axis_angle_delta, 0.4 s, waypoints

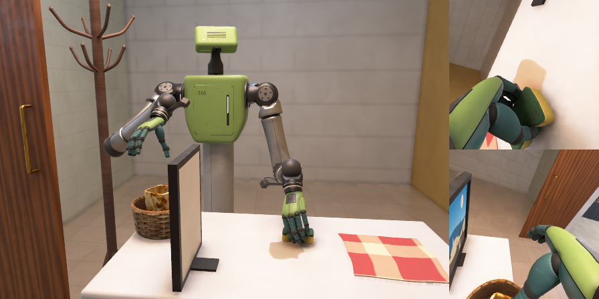R 577 -113 1076, 34 16 -93, 88 -42 25, 96, tips 15 -21 118, 21 115 119, 4 115 120, -12 116 116, -28 112 97. L 557 347 817, 6 30 -95, -97 24 1, 38, tips 16 -16 125, 21 -69 126, 4 -68 126, -13 -65 122, -28 -64 110. Camera 1623 281 1305, -97 -15 -19, -15 99 -1

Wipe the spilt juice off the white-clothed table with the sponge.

right position: 0.0 0.0 -0.1; thumb: 0.0 0.0 0.0; index: 0.0 0.0 0.0; middle: 0.0 -0.1 0.0; ring: 0.0 -0.1 0.0; little: 0.0 0.1 -0.1
left position: 0.3 -0.1 -0.2; rotation: -0.08 0.97 -0.21 0.2; gripper: 2.3; thumb: -0.1 -0.8 -0.1; index: 0.0 0.4 -0.1; middle: 0.0 0.3 -0.2; ring: 0.0 0.3 -0.1; little: 0.0 0.0 0.0
